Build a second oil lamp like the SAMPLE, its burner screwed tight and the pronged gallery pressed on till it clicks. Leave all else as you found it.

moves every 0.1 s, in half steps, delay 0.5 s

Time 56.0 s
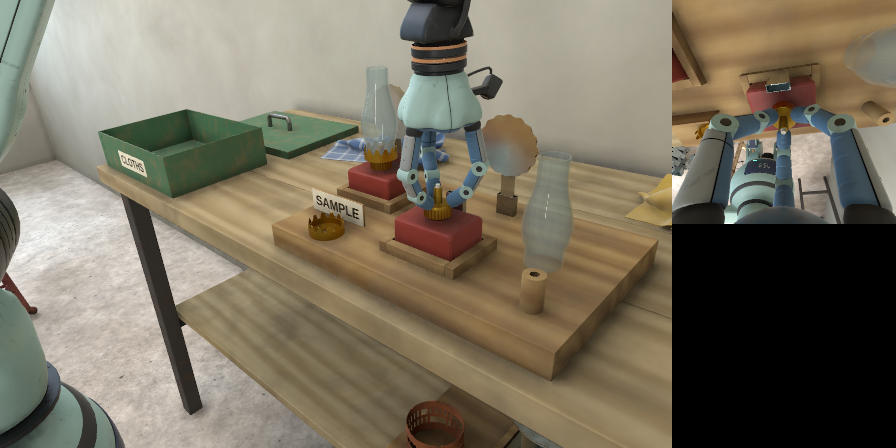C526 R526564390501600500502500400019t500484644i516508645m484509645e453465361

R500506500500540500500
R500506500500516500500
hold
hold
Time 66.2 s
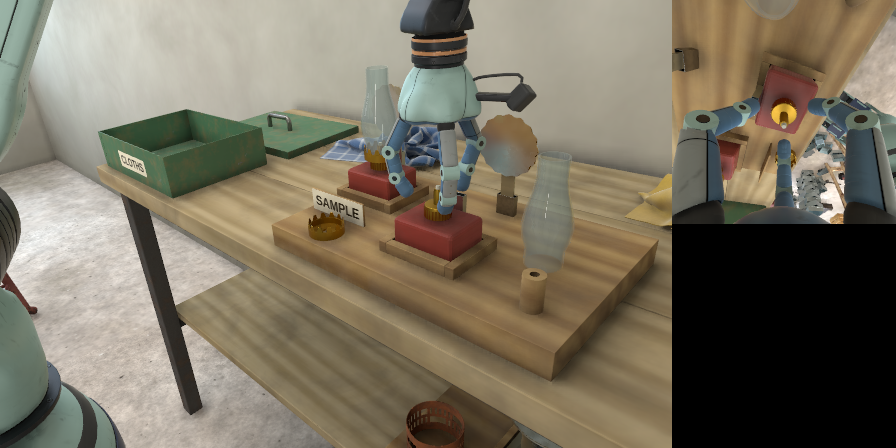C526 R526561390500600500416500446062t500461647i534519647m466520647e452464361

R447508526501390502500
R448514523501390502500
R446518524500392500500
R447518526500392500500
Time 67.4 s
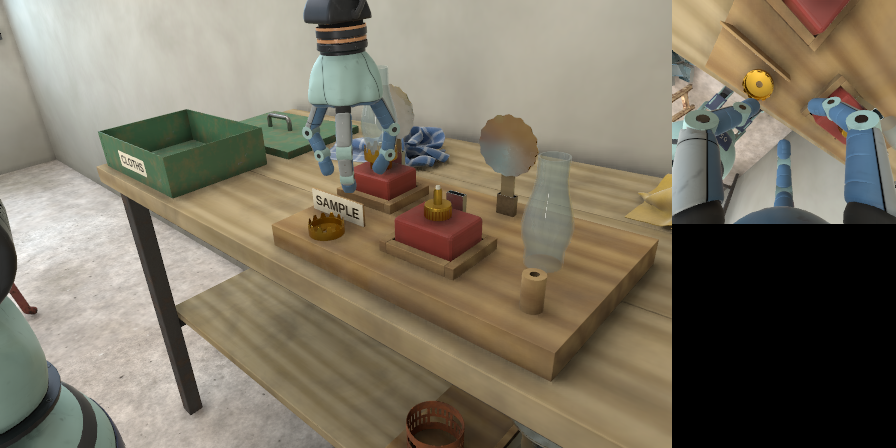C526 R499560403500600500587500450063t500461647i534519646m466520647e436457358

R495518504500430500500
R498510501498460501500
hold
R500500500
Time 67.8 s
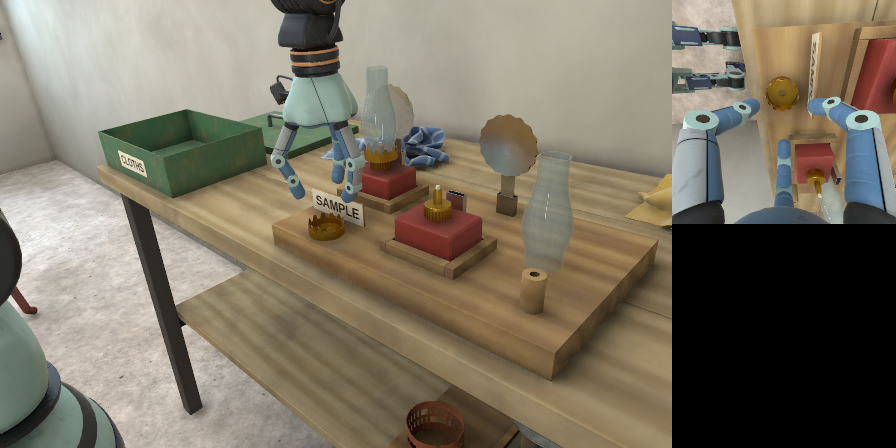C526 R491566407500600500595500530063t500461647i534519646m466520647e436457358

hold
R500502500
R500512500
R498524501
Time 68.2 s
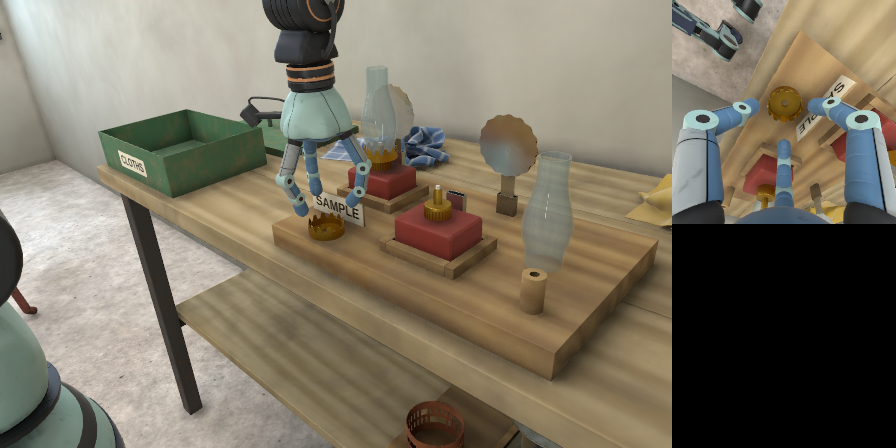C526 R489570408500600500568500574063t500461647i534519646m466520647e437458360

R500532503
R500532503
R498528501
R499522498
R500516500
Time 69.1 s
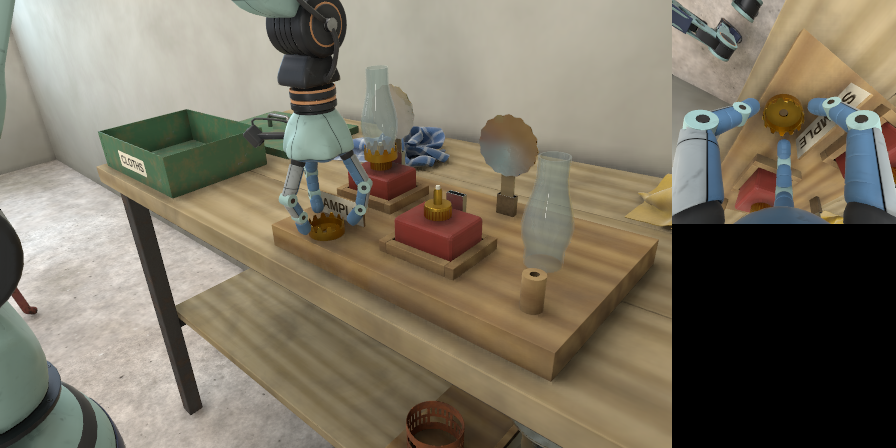C526 R489577408500600500567500574063t500461647i534519646m466520647e440460363

hold
R500500500t500505500i496498500m505497500
hold
Rt500505500i496498500m505497500
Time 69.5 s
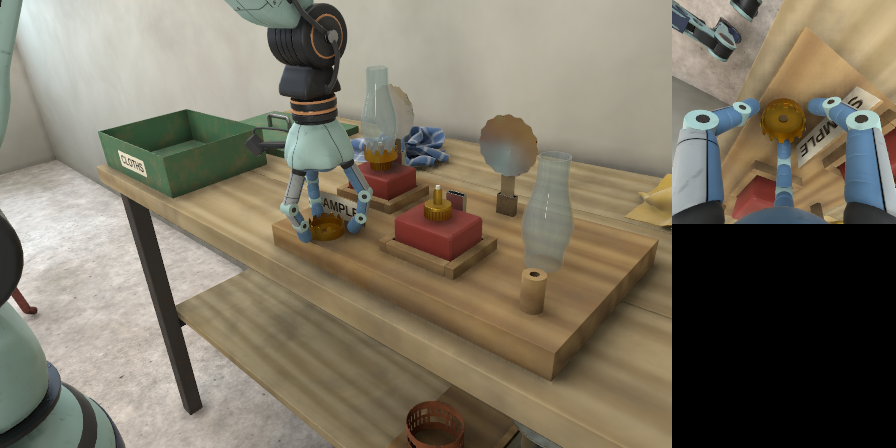C526 R489580408500600500567500574063t500461647i534519646m466520647e441460364

Rt500505500i496498500m505497500
Rt500505500i496498500m505497500
Rt500502500i496498500m502499500
Rt500505499i495497499m507496498
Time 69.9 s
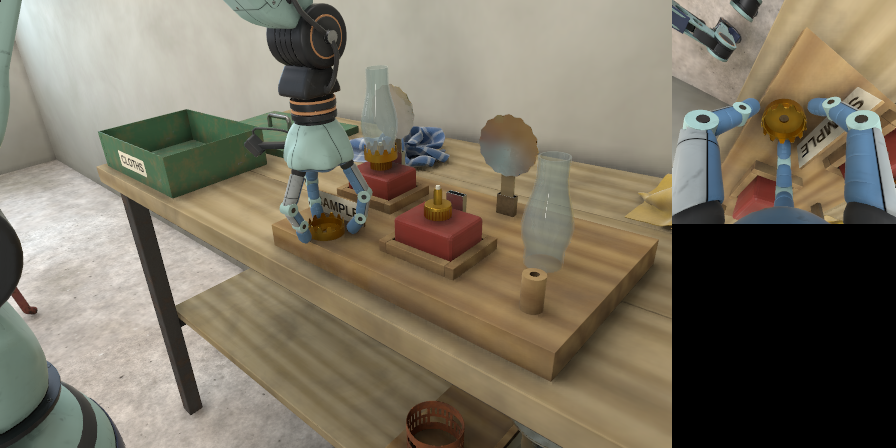C526 R489580408500600500567500574061t500462647i533519646m467519647e441460364

Rt500515495i482490493m519489492
Rt500524490i472483485m530482483
Rt500526488i469482482m532481481
R500496500
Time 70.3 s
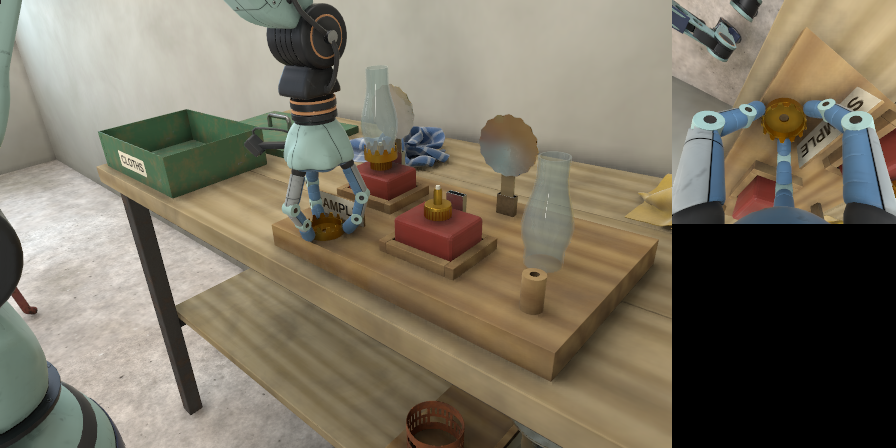C526 R489580408500600500567500574049t500468647i528517647m472516647e441460364

R500480500
R504462499
R525446490
R547438476
R568436468
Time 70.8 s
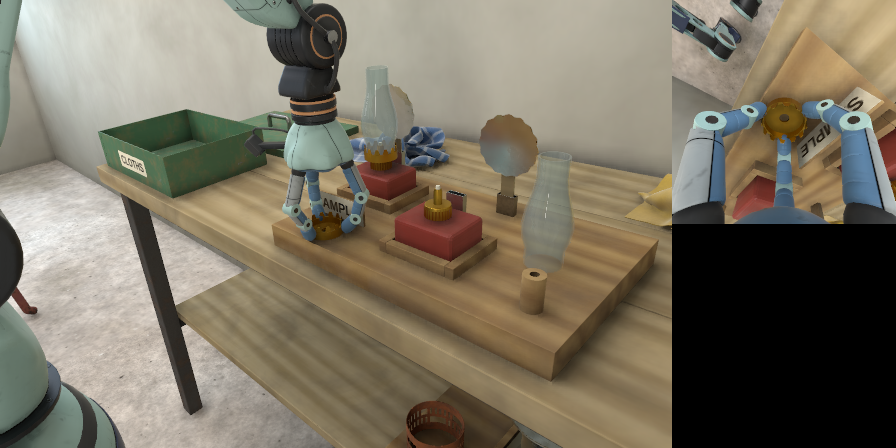C526 R489580408500600500567500574045t500470646i527516646m474515646e441460364

R579440462500500500500
R585444460
R585446458
R581452461
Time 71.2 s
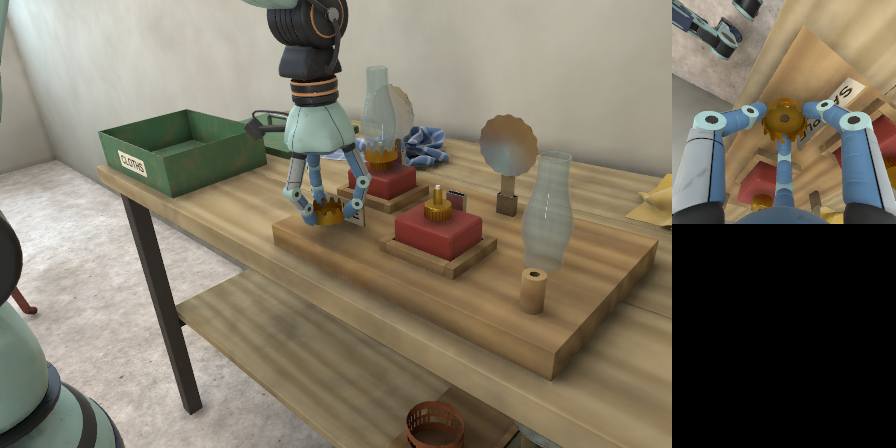C526 R491572407500600500567500574045t500470646i527516646m474516646e439459361

R574460466
R557474473
R540486481
R520494490
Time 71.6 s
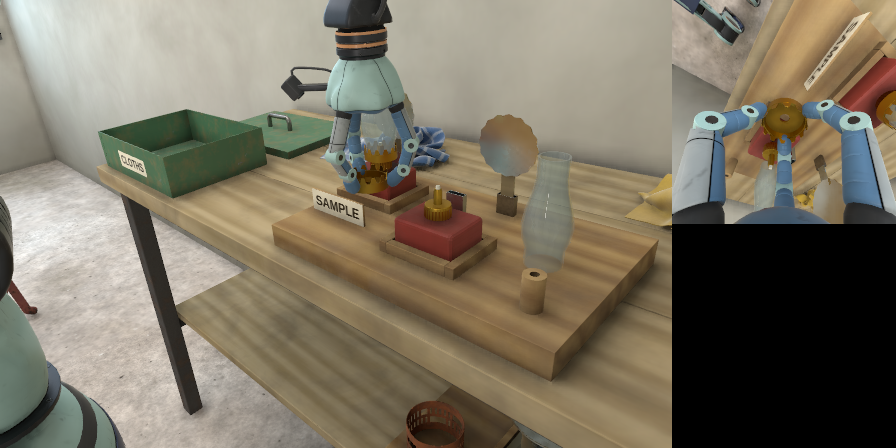C526 R508559399500600500567500574045t500470646i527516646m474516646e441459359

hold
R500500500
hold
R500502500
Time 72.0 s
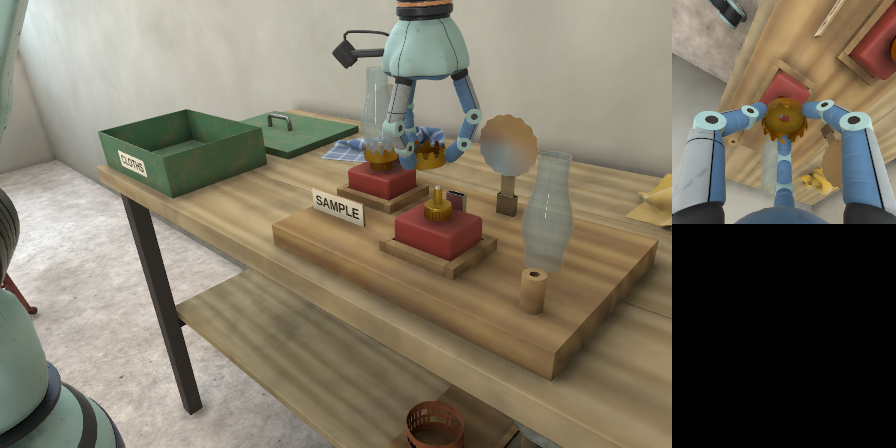C526 R523550392500600500567500574045t500470646i527516646m474516646e447461359

R500514500
R500528500
R502532499i470481482m530481482
R502530499
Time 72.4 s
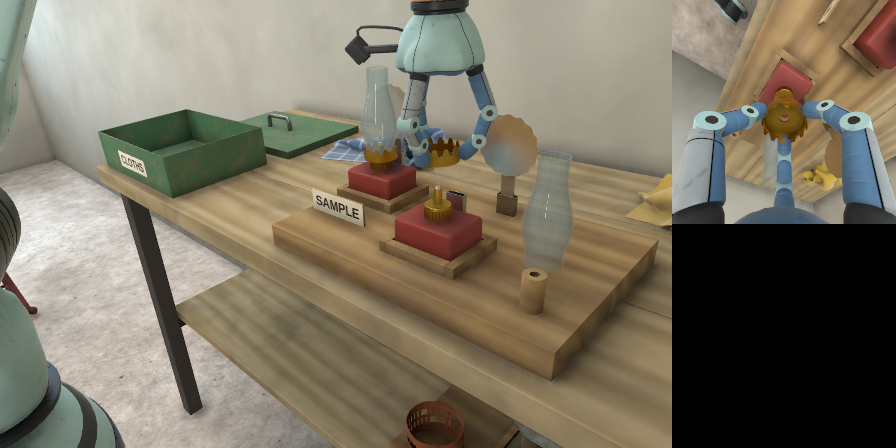C526 R526549390500600500567500574045t500470646i527516646m474516646e449462359

R500524500
R498518501
R500516500
R500514500
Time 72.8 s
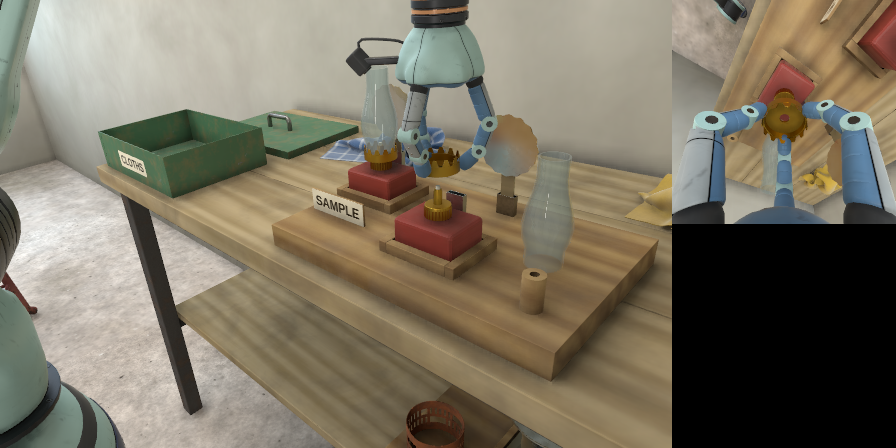C526 R526553390500600500567500574045t500470646i527516646m474516646e450463359

R500510500
hold
hold
hold
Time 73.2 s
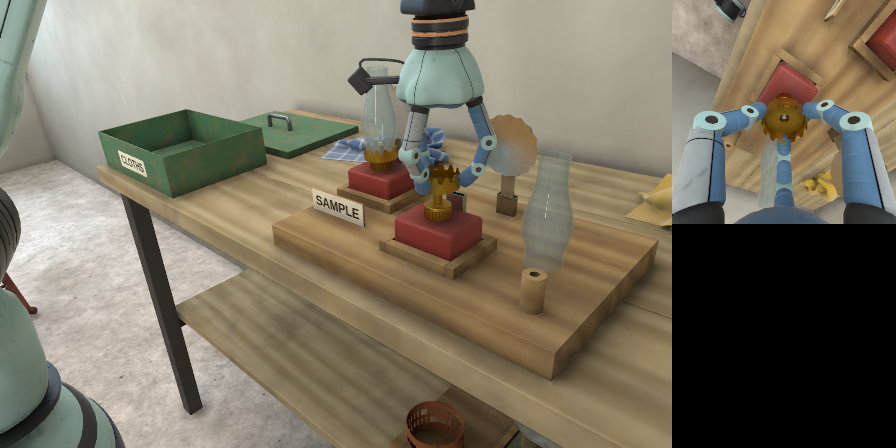C526 R526558390500600500567500574045t500470646i527516646m474515646e451464360

R500508500
R500516500
R500518500
R500516500
R500514500
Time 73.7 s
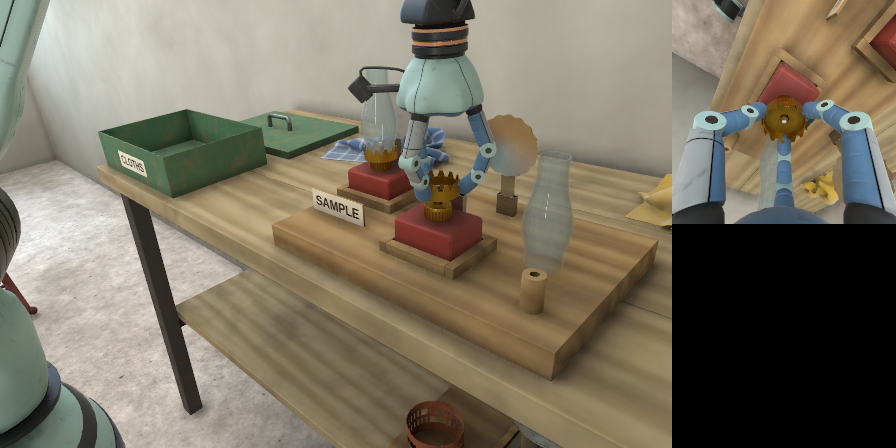C526 R526560390500600500567500574045t500470646i527516646m474515646e452464360

R500512500
hold
hold
R500504500
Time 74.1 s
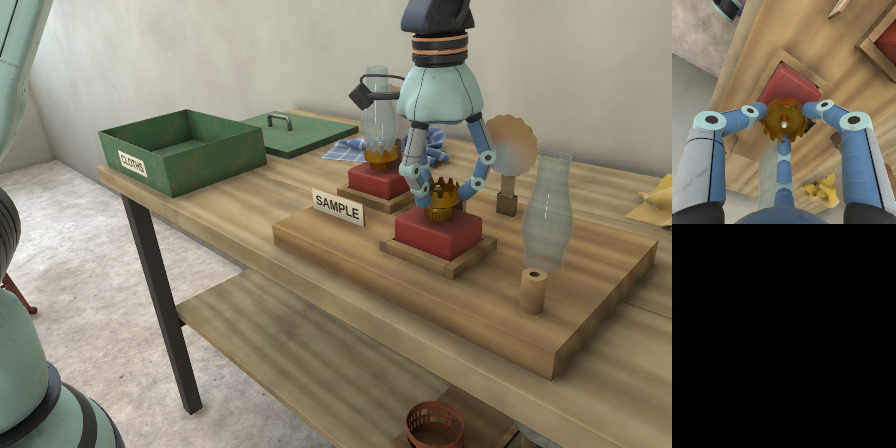C526 R526563390500600500567500574045t500470646i527516646m474515646e453464361

R500500500
R500498500
R500496500
R500496500i471480483m530482483
R500496500
hold
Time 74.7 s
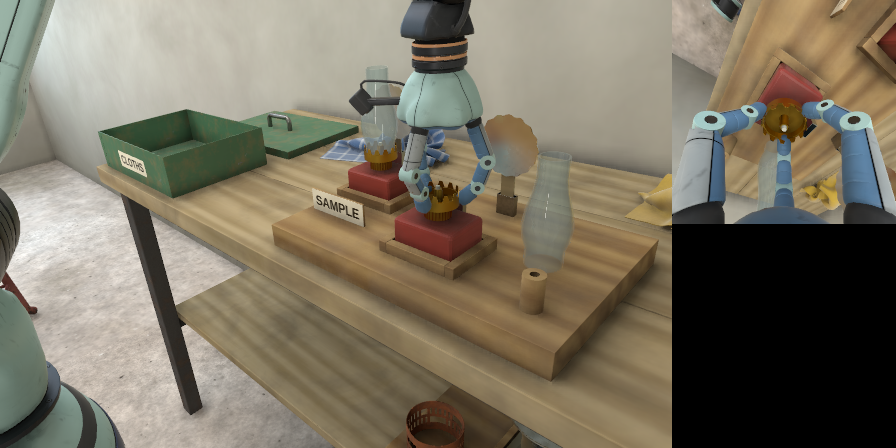C526 R526564390500600500567500574045t500470646i527516646m474515646e453465361

hold
R500502500t500519493i477485489m523486489
R500504500t500507498i492495497m508495497
Rt500499500i501500500m499500500
Rt500497500i502501500m498501500
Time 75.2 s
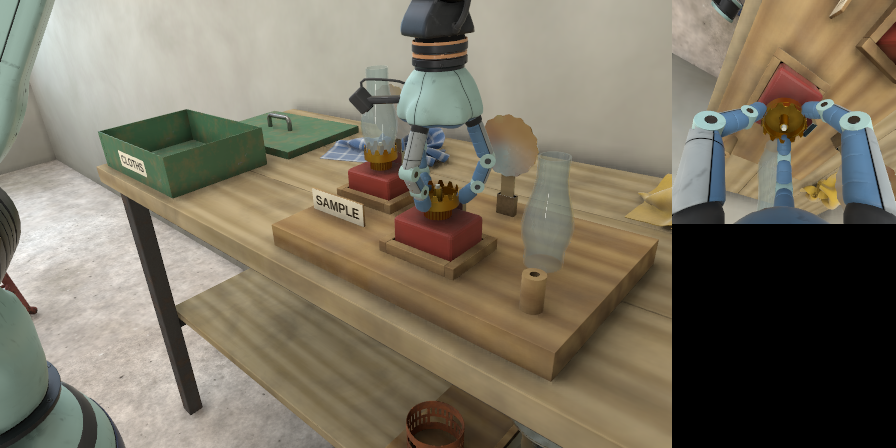C526 R526563390500600500567500574045t500469646i527515646m474515646e453465361

Rt500495500i504502500m496502500
Rt500493500i506503500m493504500
Ri505503500
R500498500i503502500m496502500
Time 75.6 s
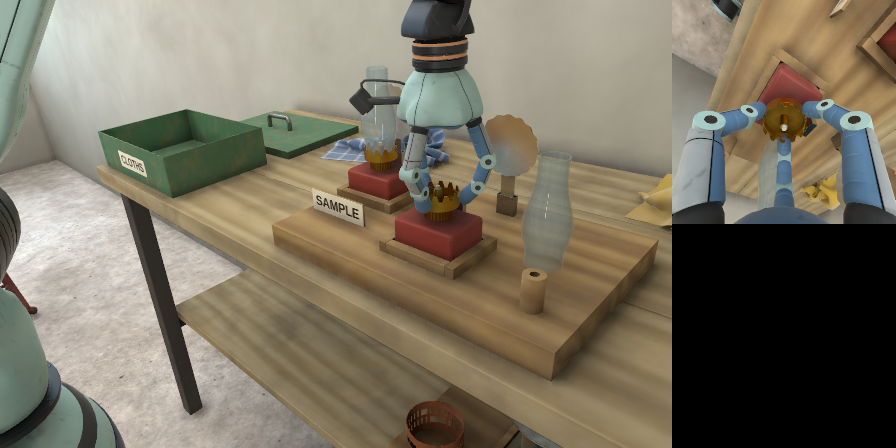C526 R526564390500600500567500574047t500469646i528516646m474516646e453465361

R500484500
R501464502
R514448509500514500500
R529438523500530500500
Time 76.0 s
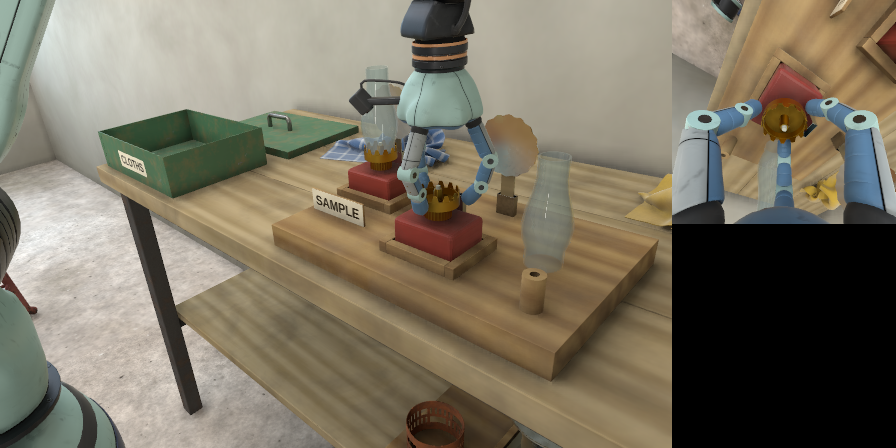C526 R526564390500600500567500574059t500462646i533518646m468519646e453465361

R547438537500546500500
R559440546500558500500
R564446550500564500500
R565450552500566500500
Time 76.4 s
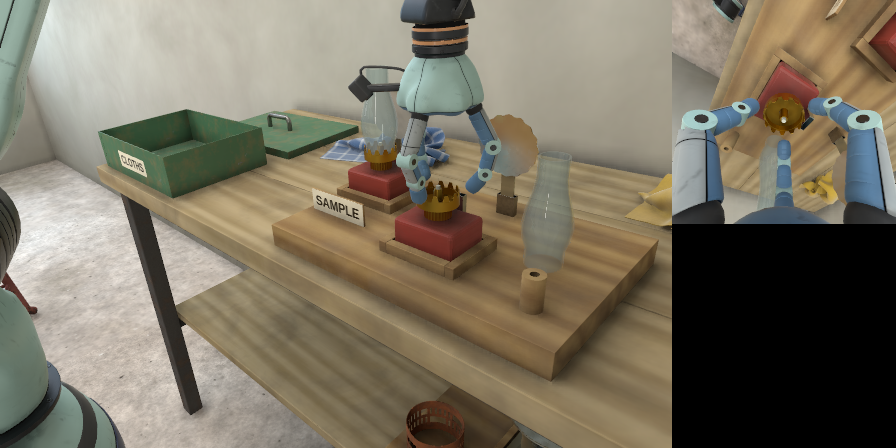C526 R527558391500600500568500573064t500460646i535520646m466520646e452464360

R564462550500566500500
R559476546502566499500
R543498535502558499500
R525516521502546499500
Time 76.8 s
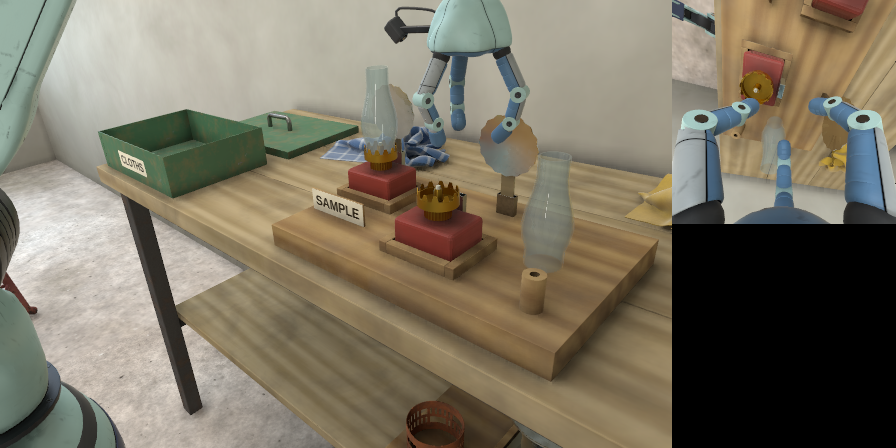C526 R537545399500600500590500543064t500460646i535520646m466520646e457468363

R511516509500526500500
R504508502500510500500
hold
hold
